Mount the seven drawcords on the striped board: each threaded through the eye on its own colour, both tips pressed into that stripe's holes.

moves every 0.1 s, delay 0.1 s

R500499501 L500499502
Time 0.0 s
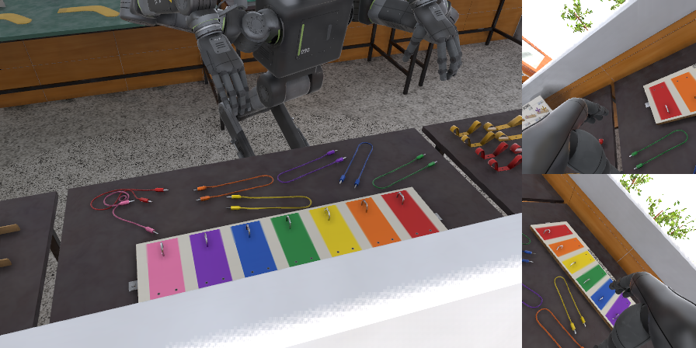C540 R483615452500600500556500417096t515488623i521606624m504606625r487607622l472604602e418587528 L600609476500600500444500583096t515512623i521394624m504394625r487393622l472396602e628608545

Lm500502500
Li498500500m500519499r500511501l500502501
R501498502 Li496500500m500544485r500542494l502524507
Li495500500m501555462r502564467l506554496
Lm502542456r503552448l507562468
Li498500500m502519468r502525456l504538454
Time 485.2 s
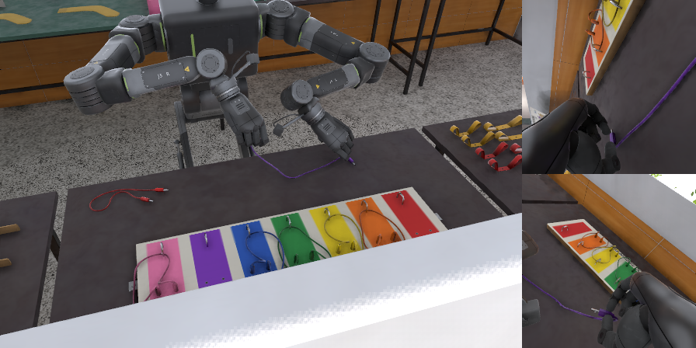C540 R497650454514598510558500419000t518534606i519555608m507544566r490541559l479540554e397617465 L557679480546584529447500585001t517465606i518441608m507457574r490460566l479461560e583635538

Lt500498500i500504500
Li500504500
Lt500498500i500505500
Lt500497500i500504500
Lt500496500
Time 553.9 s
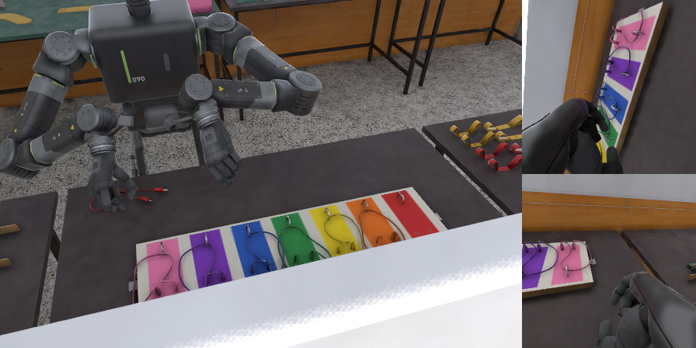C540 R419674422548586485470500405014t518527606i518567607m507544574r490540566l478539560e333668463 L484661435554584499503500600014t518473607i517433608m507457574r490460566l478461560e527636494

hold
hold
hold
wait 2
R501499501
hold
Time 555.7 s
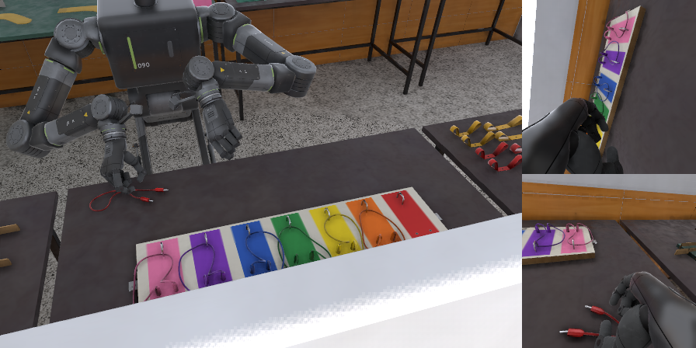C540 R418679445548586484470499405014t518527606i518567607m507544574r490540566l478539560e330670486 L483660458555584498502501600014t518473607i517433608m507457574r490460566l478461560e525636516

hold
hold
hold
hold
hold
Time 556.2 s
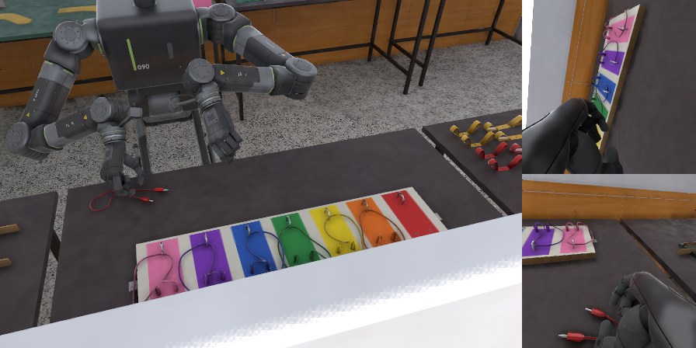C540 R418680444548586485470500405014t518527606i518567607m507544574r490540566l478539560e330670486 L483661456555584499502500600014t518473607i517433608m507457574r490460566l478461560e526636516

hold
hold
hold
R505503496502500499500t500501500
R509507491505500499500i500499500
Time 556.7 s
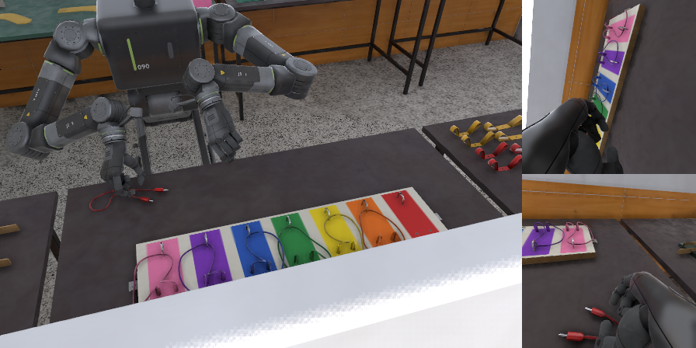C540 R418680443548586485470500405014t518527606i518567607m507544574r490540566l478539560e330670486 L483661456554584499502500600014t518473607i517433608m507457574r490460566l478461560e526637516

R509510490505500499500t500504499i500497499m500500498r500500499l501500498
R506511493504500499500t500501500i500499500m499500500r500500501l501500500
R503512497t500502500i500499500r500501500
R501511500t500500501i500499501m500500501r500500501l500500501
Ri500499500
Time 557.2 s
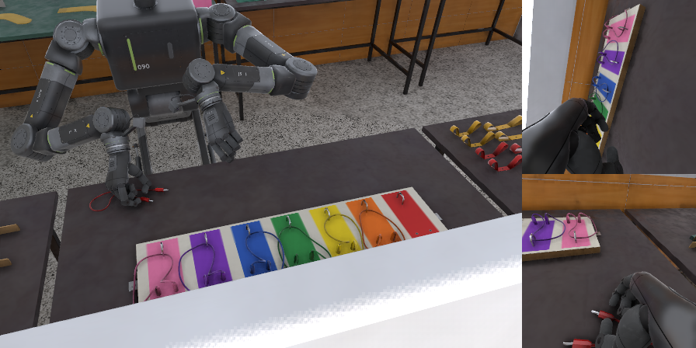C540 R422685440550586491470507405010t518529606i518566607m506544574r490540566l479539559e333671486 L483661456554584499502500600014t518473607i517433608m507457574r490460566l478461560e526637516

R500502501t500503499i500496499m500500498r500500498l500500498
Rt500500499i500499500m500500501r500500499l500500499
Rt500503499i500497499m500500499r500500499l500500499
Rt499503501i500497501m500500501r500500501l500500501
Rt500503501i501496501
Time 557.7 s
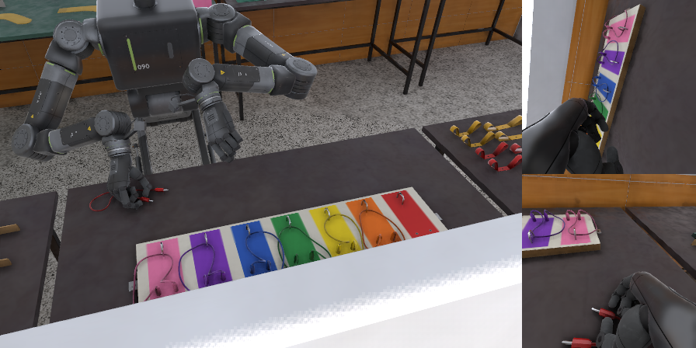C540 R422687440550586491470507405007t518532605i518563607m506544573r490540565l479539558e333672486 L483661456554584499502500600014t518473607i517433608m507457574r490460566l478461560e526636516

Rt500503501i500496501m500500501
Ri500495500
Rt500502500i500495500
Rt500502500i501495500
Rt500499499i500499499
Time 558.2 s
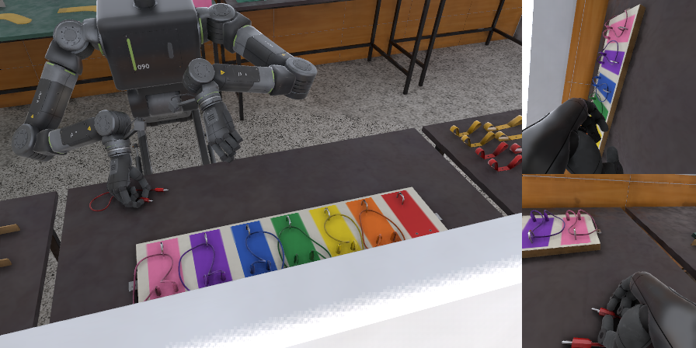C540 R422687440550586491470507405000t517535607i518557608m506543574r490540566l478539559e333672486 L483661456554584499502500600014t518473607i517433608m507457574r490460566l478461560e526636516

Rt501502498i501497498m500500499r500500499l501500499
Rt501505496i501496496m500500497r500500497l501500497
hold
Rt500506497i501494497m500500497r500500497
Rt500505498i501495498m500500497r500500497l501500498
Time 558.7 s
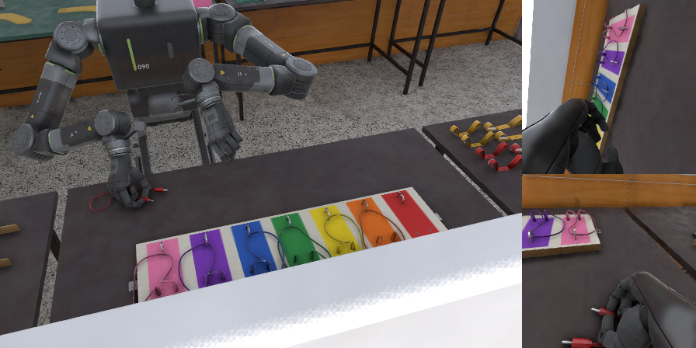C540 R422687440550586491470507405000t518535605i519556607m506543571r490540563l479539557e333672486 L483661456554584499502500600014t518473607i517433608m507457574r490460566l478461560e526637516

Rt500503499i500497499m500500497l500500498
Rt500502499m500500497r500500497l500500498
Rm500500497r500501498l500501498
Rm500501498
Rr500502500
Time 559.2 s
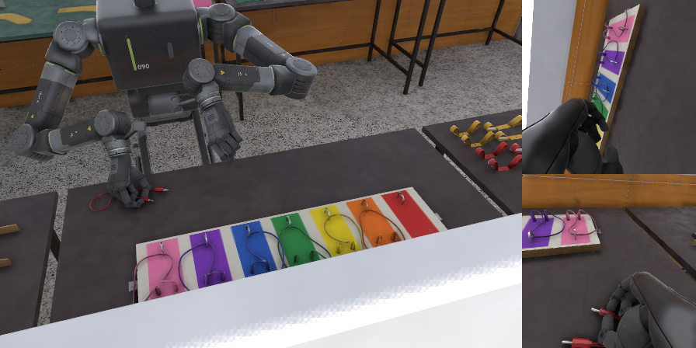C540 R422687440550586491470507405000t518535606i519556608m506544566r490541559l479540553e333672486 L483661456554584499502500600014t518473607i517433608m507457574r490460566l478461560e526637516

hold
R499497501
R499496500
R499495500
R500494500
R500489501
R499482501
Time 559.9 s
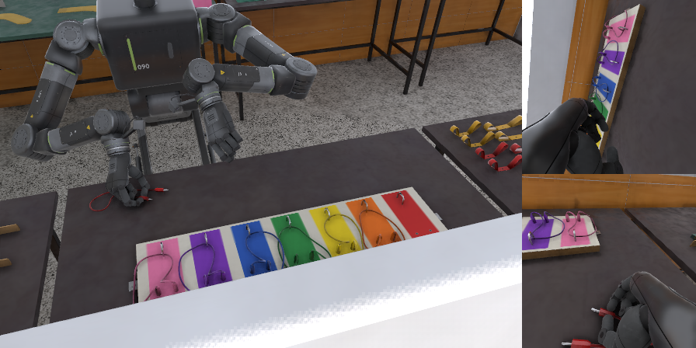C540 R421686440550586491470507405000t518535606i519556608m506544566r490542560l479540553e333671486 L483661456554584499502500600014t518473607i517433608m507457574r490460566l478461560e526637516

R498475501499499500500
R493471500499496502500e495485489
R484471498499492504500e483479490
R474474496498487505500 L492501500
R468478495498484506500 L477504498
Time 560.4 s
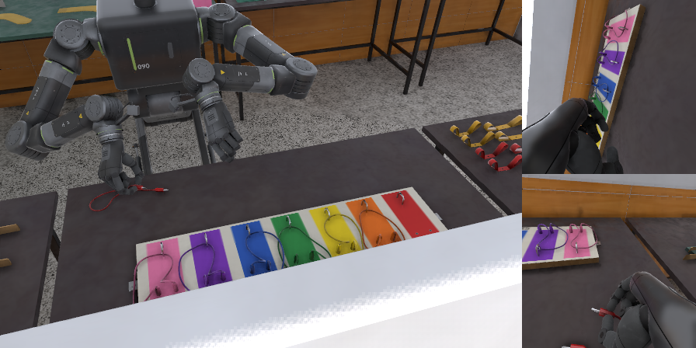C540 R417673439547588493477505403000t518535606i519556608m506544566r490542560l479540553e328663481 L483661456554584499502500600014t518473607i517433608m507457574r490460566l478461560e525637515

R465480495498482506500 L463506497
R464481495498481507500 L456507496500501500500e469499473
R464481495498481507500 L455508496e469486472
R466481495498482507500 L455507496e469475472
R466480495497482506500 L455507496e466471474
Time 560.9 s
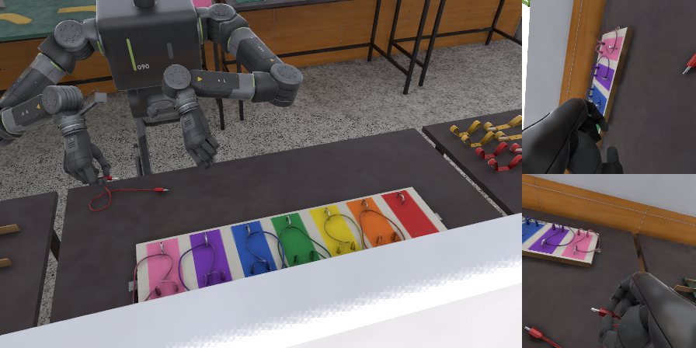C540 R399664436537593503508500400000t518535606i519556608m506544566r490542560l479540553e309650485 L464665454555584499503499600014t518473607i517433608m507457574r490460566l478461560e510633502

R466481496497482506500 L454508496e462470475
R466481496497482507500 L454508496500501500500e460469478
R466481495498481507500 L455508496e457477481
R467481495498482507500 L458509496e459492486
R467482496498482507500 L459513496e461505490
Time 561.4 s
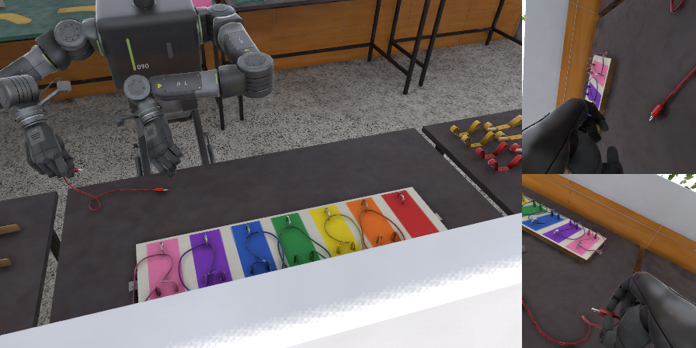C540 R383656434526596508536498407000t518535606i519556608m506544566r490542560l479540553e300640491 L443669451555583499503499600014t518473607i517433608m507457574r490460566l478461560e494622493

R471483497498484506500 L469517498499501501500e469515495
R477486497498487505500r499500499 L482522499e482521499
R486491499499492503500i500496498 L495521501
L500512501
hold
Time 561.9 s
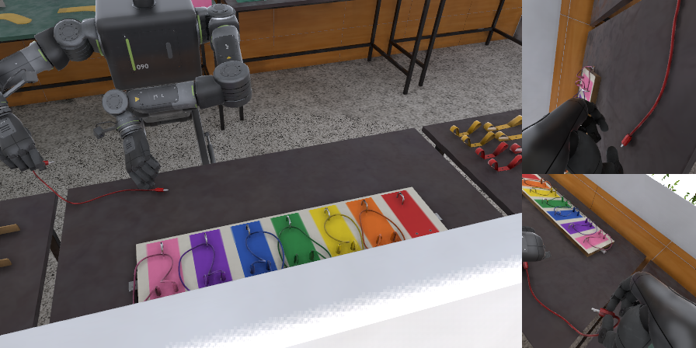C540 R369649431515598511558500419000t518535606i519556608m506544566r490542559l479540553e295634494 L430679449555584498504500600014t518473607i517433608m507457574r490460566l478461560e482629490

Rt500503500i500497499
hold
Rm500500501
Ri501497498
hold
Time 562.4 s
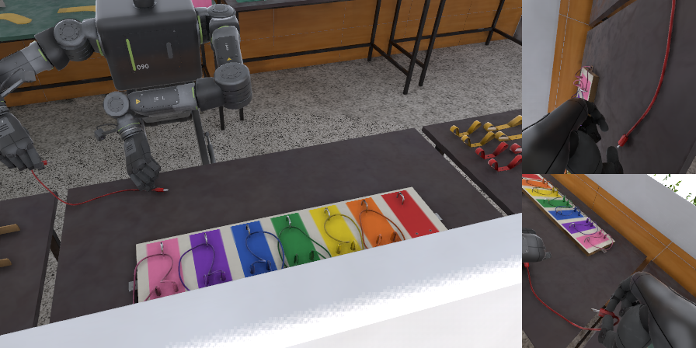C540 R369649431515598511558500419000t518535607i519556608m506544566r490542559l479540553e295634494 L430679449555584498504500600014t518473607i517433608m507457574r490460566l478461560e482629490

hold
R501499501
hold
L501499501
hold
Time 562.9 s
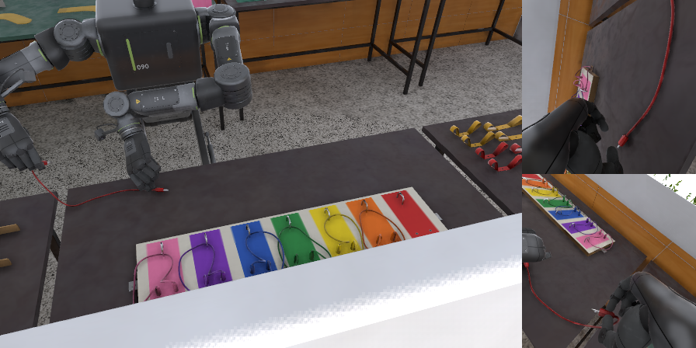C540 R369649431515598511558500419000t518535607i519556608m506544567r490542559l479540553e295634494 L430679449555584498504500600014t518473607i517433608m507457574r490460566l478461560e482629490

hold
hold
hold
hold
hold
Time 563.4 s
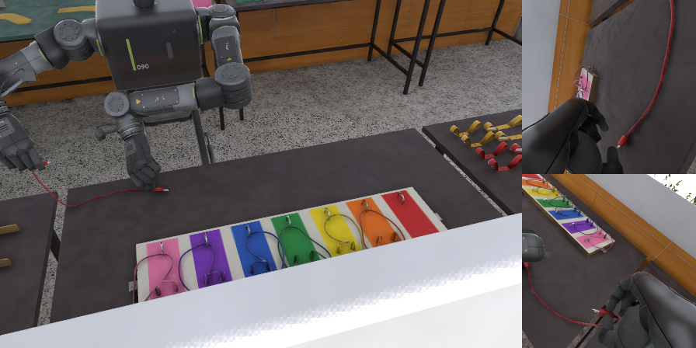C540 R369650431515598511558500419000t518535607i519556608m506544567r490542559l479540553e295634494 L430679449555584498504500600014t518473607i517433608m507457574r490460566l478461560e482629490

hold
hold
hold
hold
hold
L501507501500501500500t500497500i500503500
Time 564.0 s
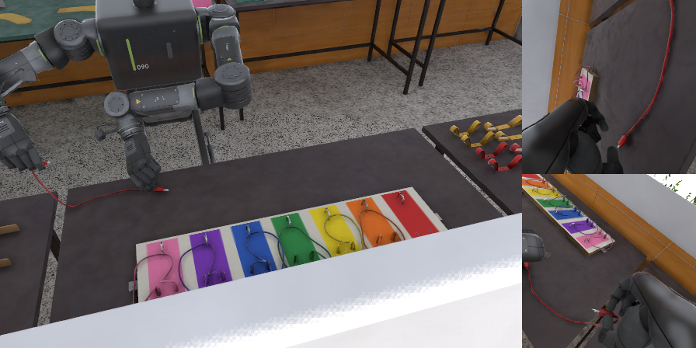C540 R369649431515598511558500419000t518535607i519556608m506544567r490542559l479540553e295634494 L430679449555584498504500600014t518473607i517433608m507457574r490460566l478461560e482629490

L501516501501503500500t500498499i501502499
L501519501t500495498i501504498m500500498r500500498l501500498
L501515501t500501500i500501500m499500500r500500501l501500500
L500508501t500499500i500502500m500500499r500500499l501500499
Lt500501501i500500501m500500501r500500501l500500501
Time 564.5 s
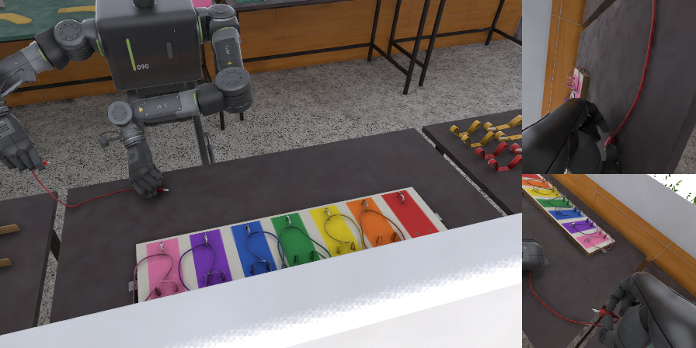C540 R369650431515598511558500419000t518535607i519556608m506544567r490542559l479540553e295634494 L430686449555584497507499600009t518471606i518436607m506457573r490460566l479461559e482633491

L501499501i500501500
Lt500497499i500504499m500500498r500500498l500500499
L501499501t500496500i500504500m500500501r500500501l500501500
Lt500496500i501504501r500500501
Lt500497501i500504501l500500501
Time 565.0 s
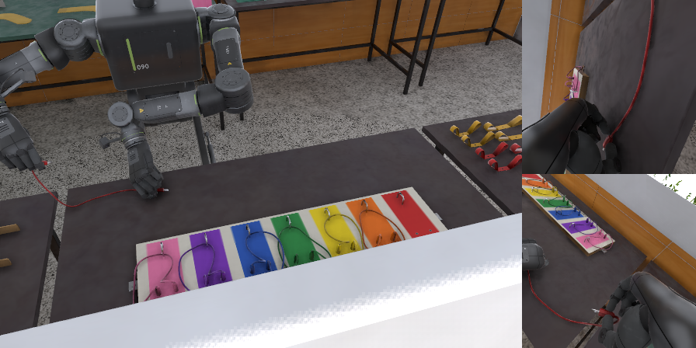C540 R369649431515598511558500419000t518535607i519556608m506544567r490542559l479540553e295634494 L430687449555584497507499600004t518468606i518439607m506457573r490460565l479461559e482633491

Li501504500
Lt500498500i501505500
Lt500497500i501505500
Lt500500499i500501499m500500499r500500499
Lt500497497i500503497m500500497r500500497l501500498
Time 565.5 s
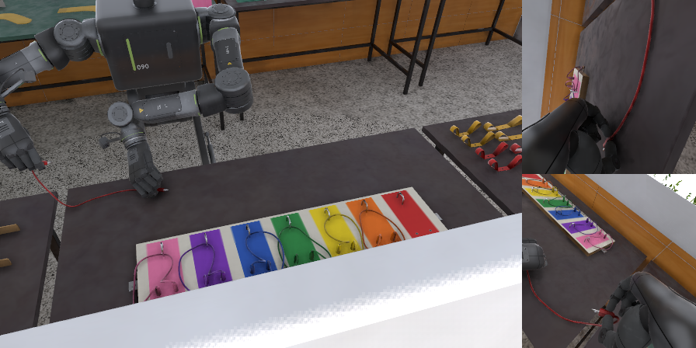C540 R369649431515598511558500419000t518535607i519556608m506544567r490542559l479540553e295634494 L430686449554584497507499600000t518465607i519444609m506457575r490460566l478461560e482633491

Lt501495496i501505496
Lt500497498i500503498m500500497r500500497l501500497
Rt501503498r500500501l500500501 Lt500499499i500501499m500500497r500500497
Lm500500497r500500497l500500498
Lm500500497l500500498
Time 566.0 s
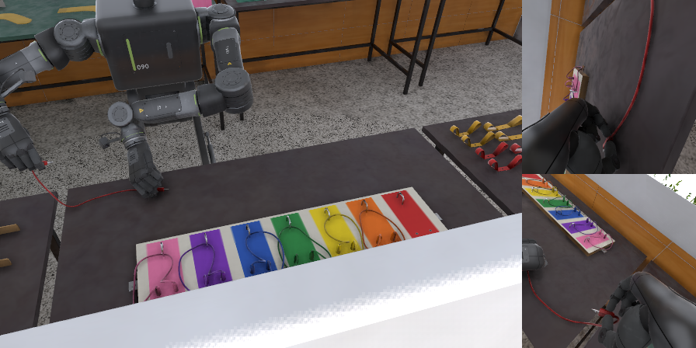C540 R369649431515598511558500419000t518535607i519556608m506544567r490542559l479540554e295634494 L430687449555584497507499600001t518466606i519443607m507456570r490460562l479461556e482633491

Lt500498499i500503499m500500497r500499498l500499498
hold
hold
hold
R500498501498499502500
R497498500495496505500 L500497501499500500500
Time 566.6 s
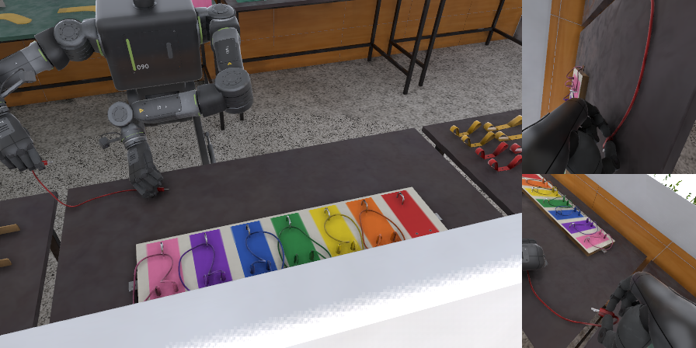C540 R369649431514598510558500419000t518535606i519556608m506544567r490542560l478540554e295634494 L430687449555584497507499600001t518466606i519444607m507456567r490459560l479460554e482633491

R494498499493494508500 L500496501
R491498499491492510500 L500496501
R490498499490491511500 L501494501
R490498499489491512500 L501492501
R491498498489491512500 L501485501
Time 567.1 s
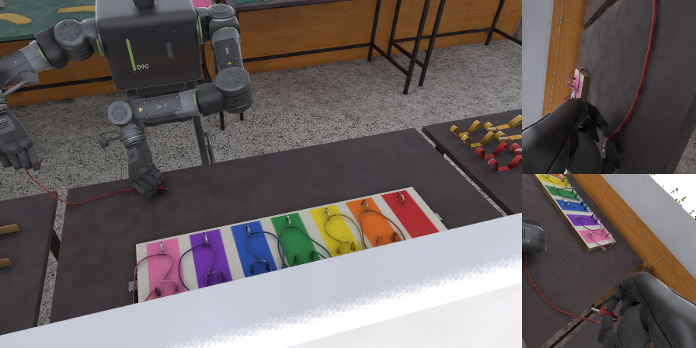C540 R365649430501600499567499425000t518535606i519556608m506544567r490542560l478540554e294633494 L430685449555584496507500600001t518466606i519444607m507457567r490459560l479460554e482632491

R491498498490492511500 L501478501
R492498499491493510500 L502467501e503481498
R494498500493494508500 L504458501e505473497
R496498500495496505500 L506451501e506458498
R499498501498498502500 L508448501e506444500
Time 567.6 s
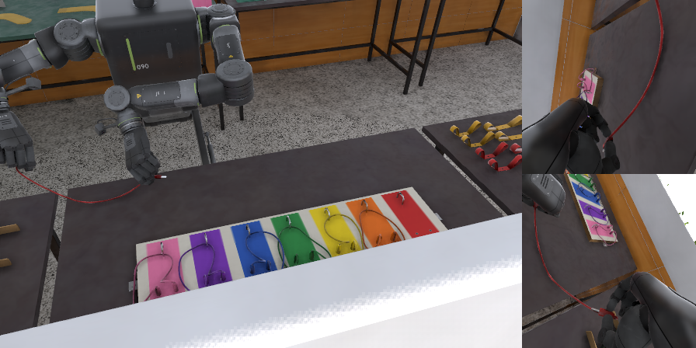C540 R360649428485597481576500435000t518535606i519556608m506544567r490542560l478540554e293631496 L430672449554584496507500600001t518466606i519444607m507457567r490459560l479460554e484625490

R500498501 L508450501t501497499e506438504
L506460502t501498499e503454505
L505471501500500501500e502469505
Le501485503
hold
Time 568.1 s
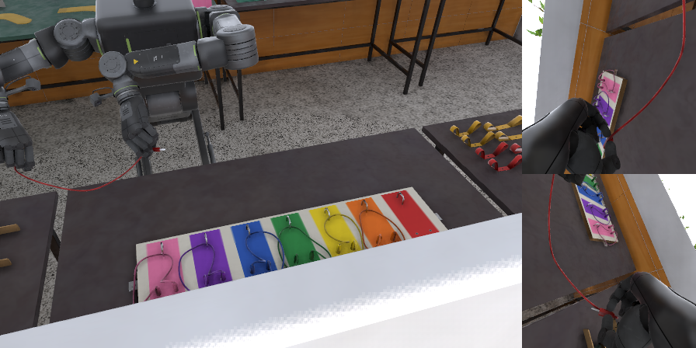C540 R359649428483596480577500437000t518535606i519556608m506544567r490542560l478540554e292630497 L433651449554584496507500600001t518466606i519444607m507457567r490459560l479460554e487600492

L500499501
hold
hold
hold
hold
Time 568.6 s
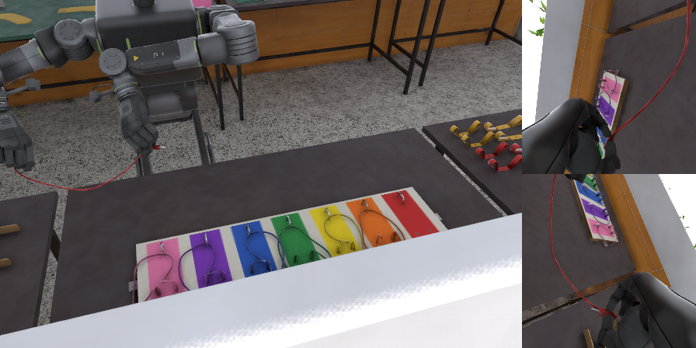C540 R359649428483596480577500437000t518535606i519556608m506544567r490542560l478540554e292630497 L433651449554584496507500600001t518466606i519444607m507457567r490459560l479460554e487600492

hold
hold
hold
hold
hold
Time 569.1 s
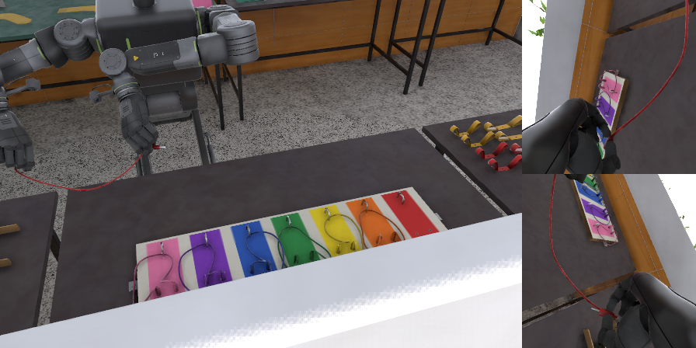C540 R359649428483596480577500437000t518535606i519556608m506544567r490542560l478540554e292630497 L433651449554584496507500600001t518466606i519444607m507457567r490459560l479460554e487600492

hold
B501504500
B502511500
B503520500
B505528500
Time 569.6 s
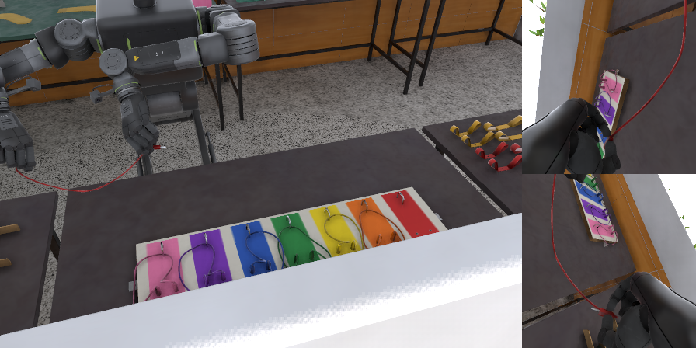C540 R360649428484597480577500436000t518535606i519556608m506544567r490542560l478540554e294630497 L434651449554584496507500600001t518466606i519444607m507457567r490459560l479460554e489600492

B507536500
B508543500
B509550500
B510556500
B511561499
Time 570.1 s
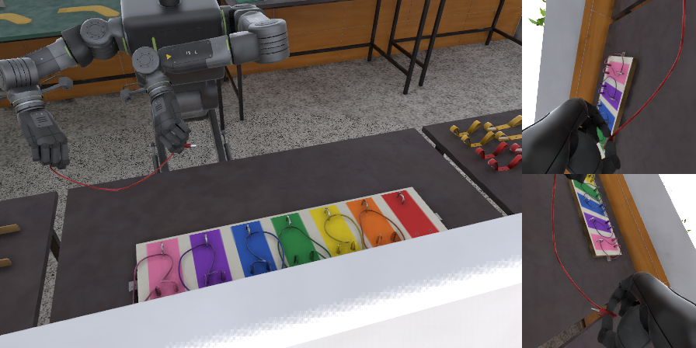C540 R381649430483596480577500437000t518535606i519556608m506544567r490542560l478540554e315630498 L455651451554584496507500600001t518466606i519444607m507457567r490459560l479460554e509600494

B512565500
B512568500
B512570500
B513571499
B513571500
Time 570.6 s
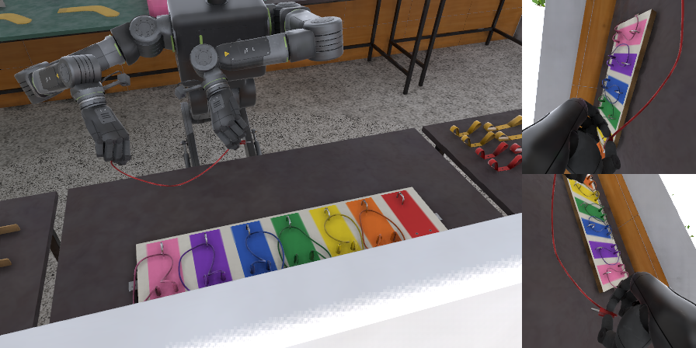C540 R420649434483596480577500436000t518535606i519556608m506544567r490542560l478540554e357630503 L494651455554584496507500600001t518466606i519444607m507457567r490459560l479460554e551600498

B513570500
B512567500
B512564500
B511561500
B510555499
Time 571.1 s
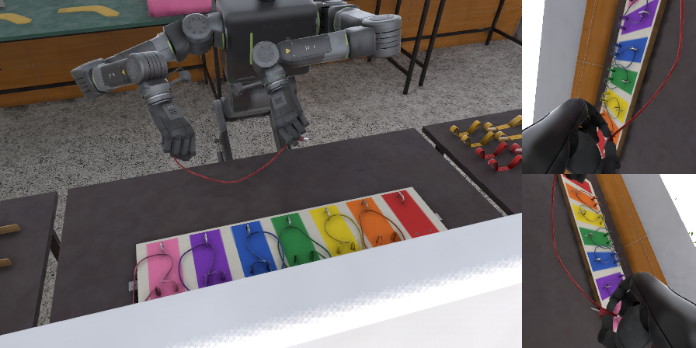C540 R456649437483596480577500436000t518535606i519556608m506544567r490542560l478540554e392630506 L530651458554584496507500600001t518466606i519444607m507457567r490459560l479460554e587600501

B508549500
B507541500
B506534500
B505526500
B503517500
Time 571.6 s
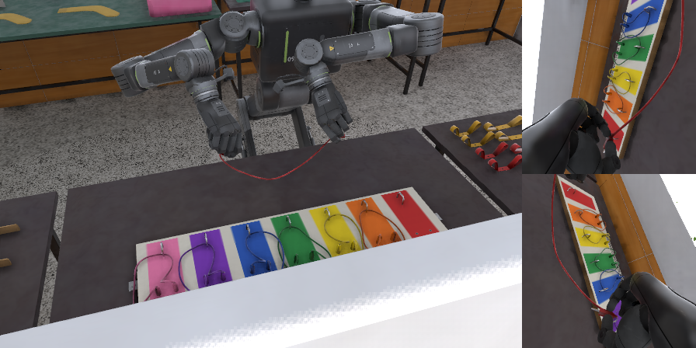C540 R478649439483596480577500436000t518535606i519556608m506544567r490542560l478540554e411630509 L552651460554584496508500600001t518466606i519444607m507457567r490459560l479460554e605600503

B502509500
hold
hold
hold
hold
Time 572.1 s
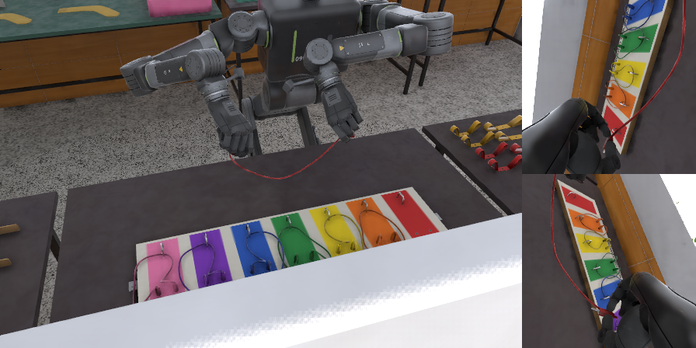C540 R483649439483596480577500436000t518535606i519556608m506544567r490542560l478540554e416630509 L557651461554584496507500600001t518466606i519444607m507457567r490459560l479460554e610600503

hold
hold
hold
hold
hold
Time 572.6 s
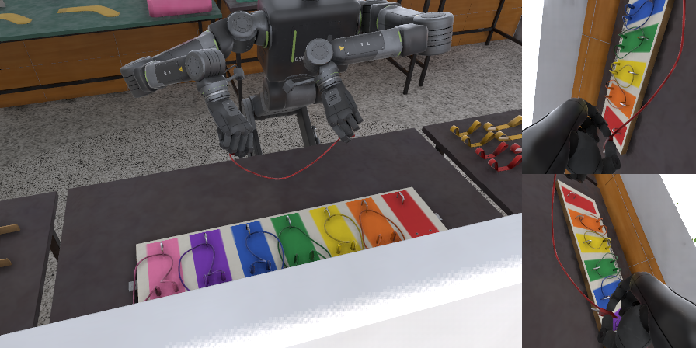C540 R483649439483596480577500436000t518535606i519556608m506544567r490542560l478540554e416630509 L557651461554584496507500600001t518466606i519444607m507457567r490459560l479460554e610600503

R507498491496497502500 L509498491500497500500
R514498480491494504500 L517497479500494500500
R521499471487491506500 L525497469500492500500
R523499467485490507500t500503499r500500499 L527498465500491500500
R523498466484489508500i500496498m500500499l500500499 L529497463500490500500
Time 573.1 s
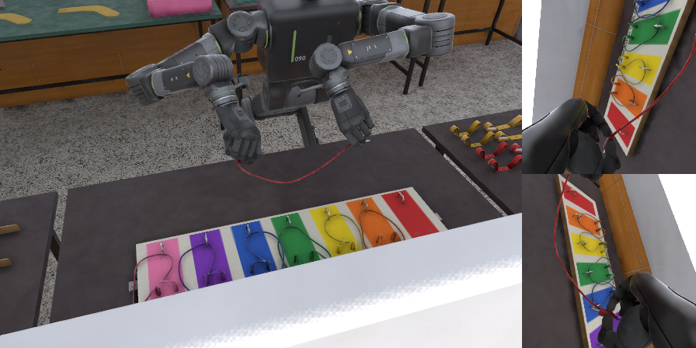C540 R490649428480591463584496445000t518535606i519556608m506544567r490542560l478540554e423636501 L565650450554584502497500600001t518466606i519444607m507457567r490459560l479460554e612601504

R522498467483489508500t500504498m500500498r500501498 L529496463499490500500t499497499i501503499e497501499
R522498467483489508500t501505498i501495497m500500497r500501498l500501498 L529495463499491500500i501504498m500499500r499499499l500500499e494501498
R523498467483489507500i501494497r500501498 L528496462499491500500t500496499m500499499r499499498l500499498e489501497
R523499467484489507500t501506497i501494496r500501498l501501498 L527503463499491500500t500495498i500505497m500499498
R523499466484489507500m500501499 L524511466499491499500i501505497m500500497r500499498l500499498
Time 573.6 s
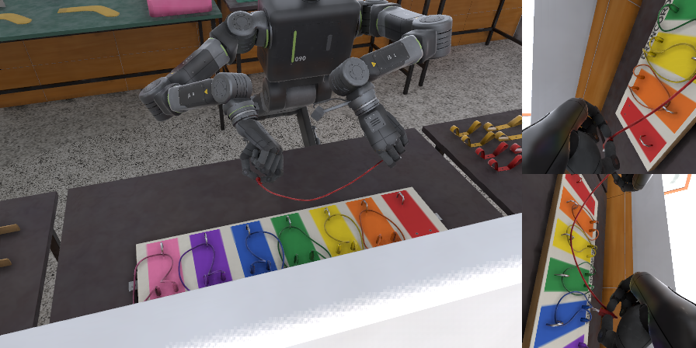C540 R500648412479576438592495462000t518535606i519556608m507544564r490543557l478541552e431640494 L578649433553584510482499598001t517466606i519444608m507456566r490458558l478459553e610602503

R523499466483489508500 L515525476499493500500t500494497i501506497m500500498r500499498e483529493
R525501467483489508500r500500499 L505537486499496500500t501494497m500500498e487541495
R530508472485490507500 L498544496t501493497l500500499
R535516479487491505500 L495544501
R534522491492494503500 L494536503t501494497e493526500
